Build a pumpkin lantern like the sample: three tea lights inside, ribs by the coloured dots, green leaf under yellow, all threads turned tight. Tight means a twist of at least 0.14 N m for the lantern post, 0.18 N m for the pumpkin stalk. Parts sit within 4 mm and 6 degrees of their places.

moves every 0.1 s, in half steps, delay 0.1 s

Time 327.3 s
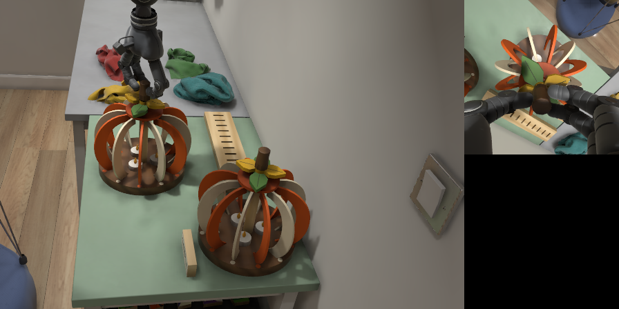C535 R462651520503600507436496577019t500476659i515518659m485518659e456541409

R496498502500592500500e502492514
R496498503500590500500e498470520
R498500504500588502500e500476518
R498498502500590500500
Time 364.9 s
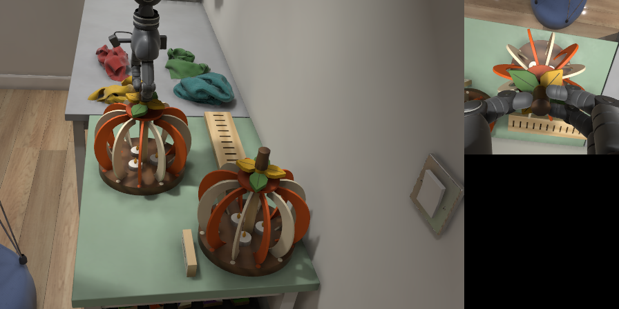C535 R462653520500600501483499598018t500476659i515515660m485519660e454525420

R498506500498542500500
R498506500498520500500
hold
hold
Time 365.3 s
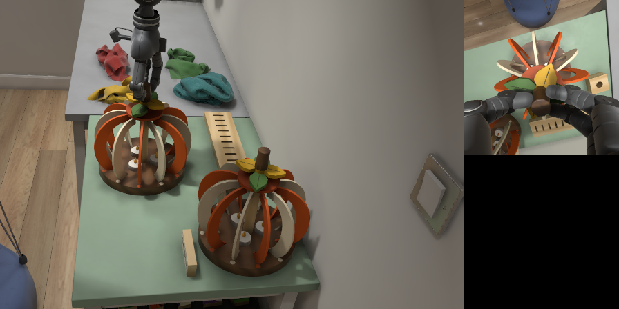C535 R462653520500600501515499599018t500476659i515515660m485519660e455527419

R498506500498518500500e502502502
R498506500498532500500
R498506500498538500500
R498506500498538500500
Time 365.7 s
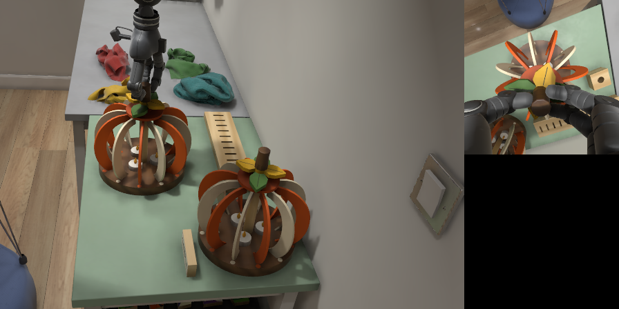C535 R462653520500600501525499597018t500476658i515515660m485519660e455527419

R498506500498526500500
R498506500498512500500
Ri500490495m500481490
hold
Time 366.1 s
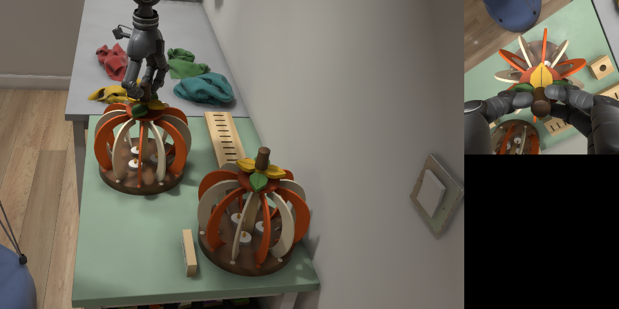C535 R462653520500600501541499591018t500476659i515514659m485519660e455529418

Rt500513494i500493497m500485493
Rt500504498i500497499m500494498
R498504498t500499500i500501500m500501500
Rt500498500i500502500m500502500
Rt500496500i500504500m500504500
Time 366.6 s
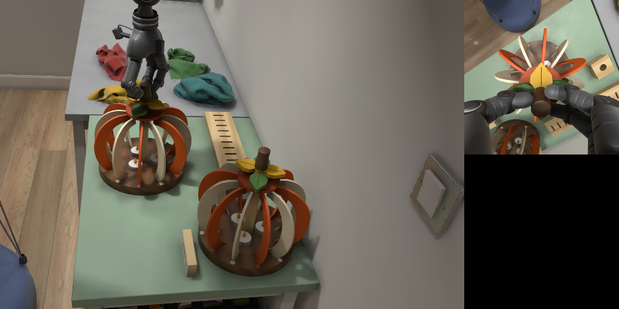C535 R461653520500600501542499591019t500476659i515514659m485520660e455529419

Rt500495500i500505500m500504500
Rt500488502i500516501m500512500
Rt500488506i500530509m500518508
Rt500481516i500526516m500519515
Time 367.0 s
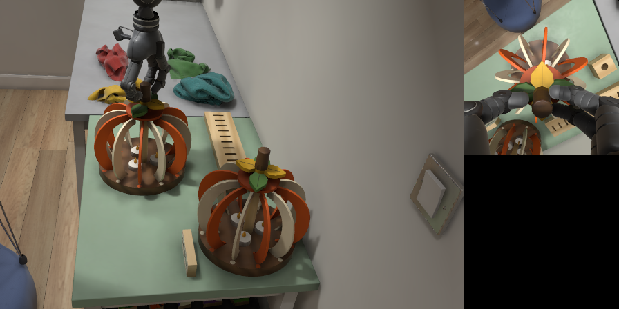C535 R462654520500600500543500590036t500467660i515524660m485528661e455529419

Rt500483516i500517514m500515514
Ri500505508m500507508
Rt500495504i500505505m500507505
Rt500497501
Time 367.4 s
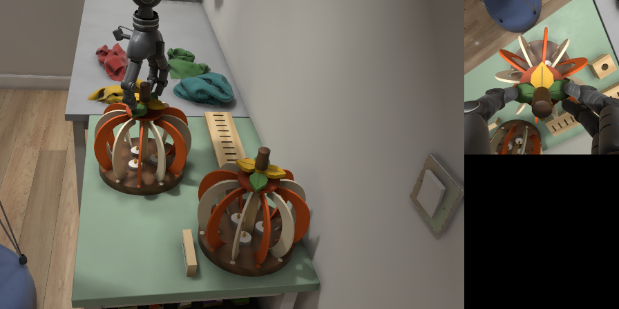C535 R462654520500600500543500590075t500449676i515546675m485545676e455529419

Rt500500499m500504502
Rt500501499m500501500
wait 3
R498496502
R498492502
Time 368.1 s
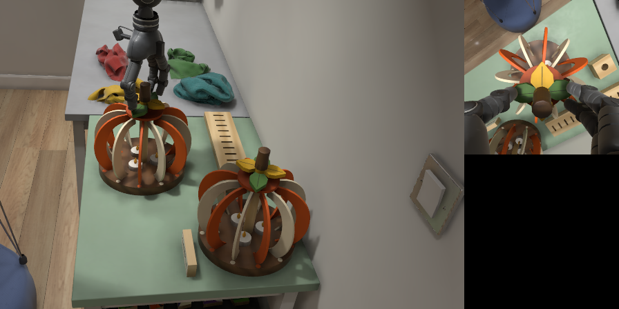C535 R462654520500600500543500590080t500448676i515551678m485550678e455529419

R498488502
R498474502
R496456503e488476497
R485440508e484464498
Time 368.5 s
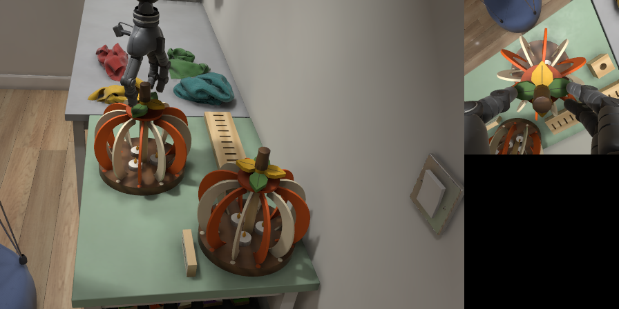C535 R462650520500600500543500590080t500448676i515551678m485550678e455527418

R470434515e484462502
R447442524e488468515
R428456532e493472523
R413466540e496472536
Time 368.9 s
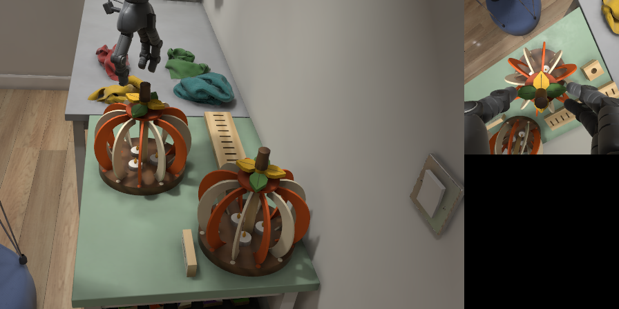C535 R456639523501600500543499590080t500448676i515551678m485550678e451519420

R402470543
R404474543
R415478538
R438484527
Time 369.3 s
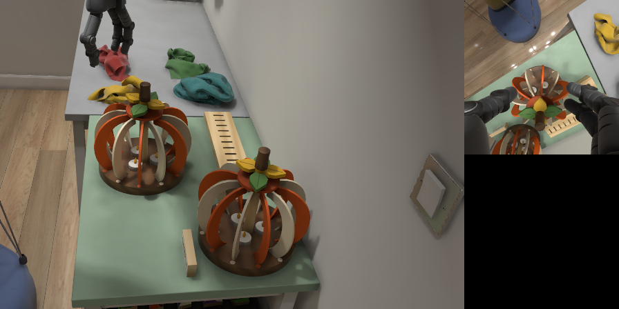C535 R437632531501600500543499590080t500448676i515551678m485550678e451512429

R460490517
R481494510
hold
hold
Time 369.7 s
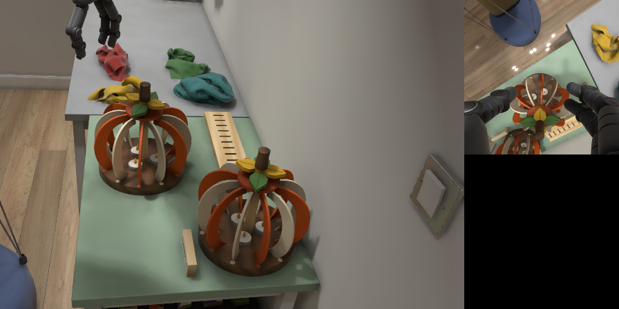C535 R428630535501600500543500590080t500448676i515551678m485550678e451510435

hold
hold
hold
hold
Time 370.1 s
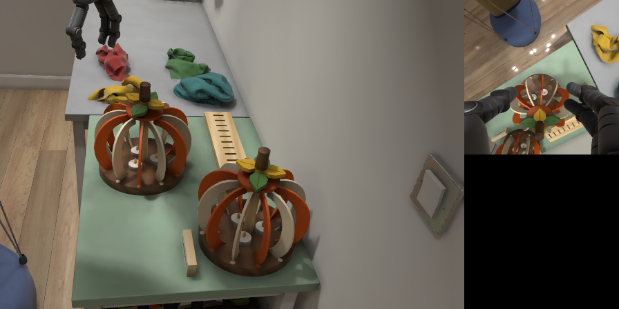C535 R428630535500600500543500590080t500448676i515551678m485550678e451511435

hold
hold
hold
hold
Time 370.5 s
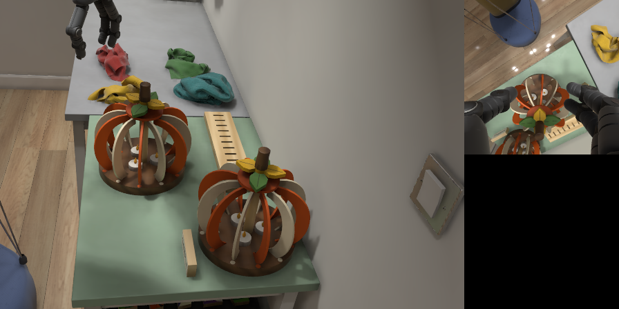C535 R428630535500600500543500590080t500448676i515551678m485550678e451511434

done
